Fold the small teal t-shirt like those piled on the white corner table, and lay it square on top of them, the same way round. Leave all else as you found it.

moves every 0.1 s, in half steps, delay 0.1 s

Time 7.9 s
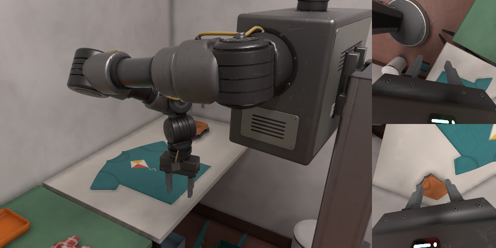C523 R512631600491597522407500463055e574544570 L497643446500600500405500532055e446545428

R474500466497496497500e474494490 L518492510500536500500
R472500462497494497500 L518492511500536500500
R471500460497494497500 L518492511500538500500
R471500460497494497500 L518492511500538500500
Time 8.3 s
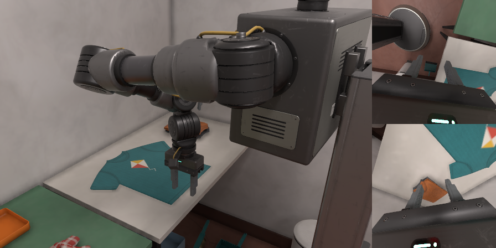C523 R508631594491598520408500460055e569544568 L500642448500600500415500553055e449543432

R468500458495494498500 L518492511500540500500
R467500456495494498500 L521492512500540500500
R466500454495494498500 L521492512500542500500e521486528
R465500452497494497500 L521492512500542500500
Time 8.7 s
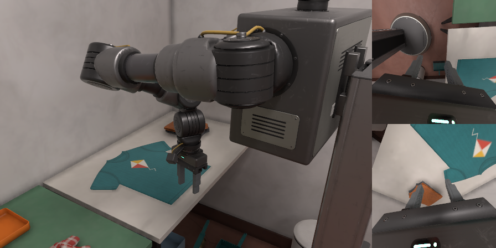C523 R502631586492598517410501456055e563544566 L503640450500600500432500573055e452542436

R465500452497494497500 L518492511500542500500
R462500451495494498500 L519492513500542500500
R462500451494494496500 L519492513500542500500
R462500451494492496500 L521492512500544500500
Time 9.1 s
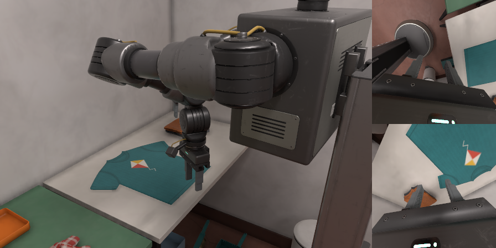C523 R495631576493599514412501452055e556545562 L508638453500600500457500590055e455540441

R462500449497492497500e455494472 L521492512500544500500
R462498451497492497500 L521492512500544500500
R464498450495494498500 L521492512500542500500
R465500452495494498500 L521492512500542500500
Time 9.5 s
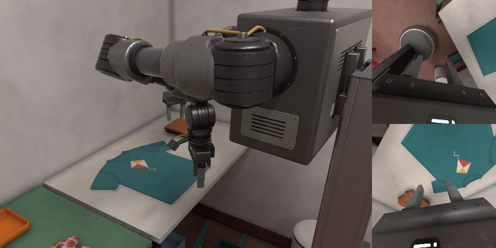C523 R488632568495599511414501448055e548544557 L511637455500600500482500598055e459539445

R465500452495494498500 L521492512500542500500
R466500454497494497500 L521492512500542500500
R466500454497494497500 L521492512500542500500
R467500456497494497500 L518492511500540500500e519486518
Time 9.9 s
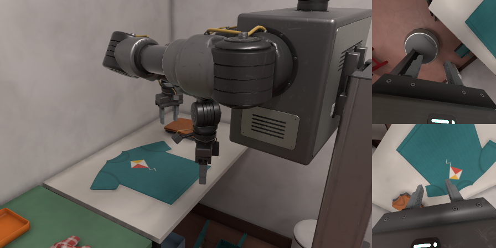C523 R481631558496600507417501445055e541545551 L515636458500600500513500599055e463537449

R468500458495494498500 L518492511500538500500e519484518
R471498460495494498500 L518492511500538500500
R472500462497494497500 L518494511500538500500
R473500464497494497500 L518494511500536500500
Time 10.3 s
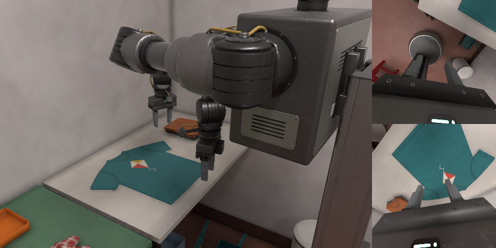C523 R475631551497600504419500442055e534545544 L518634460500600500535500594055e467535452

R474500466 L516494510500536500500
R476498467497496499500e470490468 L517492508500534500500
R479500472497496499500e474490468 L515492509500534500500
R482498475497496499500e478492471 L516494510502532499500
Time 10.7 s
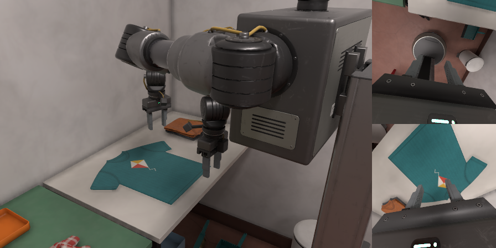C523 R470632543499600502421500439055e528545536 L522633462500600500559500581055e470534454

R483500477e479498472 L516494510502530499500
R484500479497498499500 L515496509500528500500
R488500483 L511496506500522500500
hold
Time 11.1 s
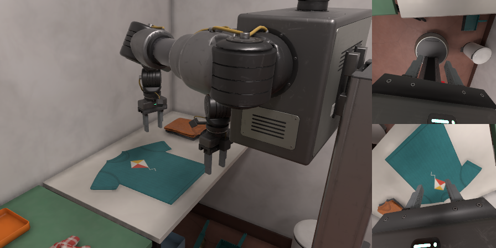C523 R466632539500600500422500437055e523544531 L525632464500600500574500567055e473532456

L503498501500504500500
hold
hold
hold
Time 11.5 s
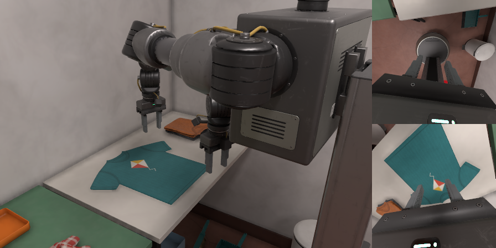C523 R466631538500600500422500437055e523544529 L526632464500600500578500563055e474532457

B500500494
B501500483
B502500470
R502500505 B503500458
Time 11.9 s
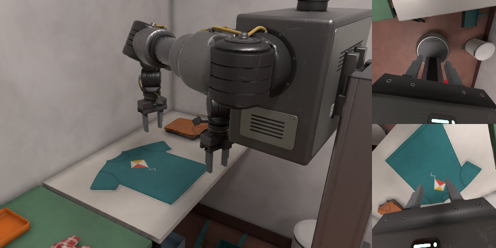C523 R468631540500600500421500439055e525544530 L526631465500600500579500562055e474532459

B504500448
R504500505 B505500438
B505500430
B505500424
